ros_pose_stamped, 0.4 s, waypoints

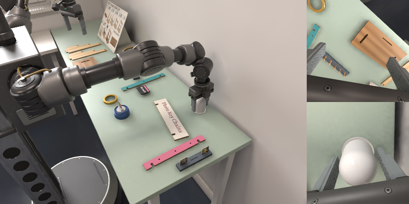R 695 -343 27, 1 0 -100, 100 -1 1, 66. L 340 200 335, 0 1 -100, -36 93 1, 110. Camera 116 -918 710, 38 68 -63, 84 -53 -6
right_pose: {position: {x: 0.6952, y: -0.3425, z: 0.0273}, orientation: {x: 0.710, y: 0.704, z: 0.001, w: 0.003}}
right_gripper: {position: 0.0658}
left_pose: {position: {x: 0.3400, y: 0.2002, z: 0.3351}, orientation: {x: 0.185, y: -0.983, z: -0.003, w: 0.000}}
left_gripper: {position: 0.1100}

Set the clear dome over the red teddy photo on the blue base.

right_pose: {position: {x: 0.6952, y: -0.3426, z: 0.0318}, orientation: {x: 0.709, y: 0.705, z: 0.001, w: 0.003}}
right_gripper: {position: 0.0518}
left_pose: {position: {x: 0.3399, y: 0.2001, z: 0.3351}, orientation: {x: 0.185, y: -0.983, z: -0.003, w: 0.000}}
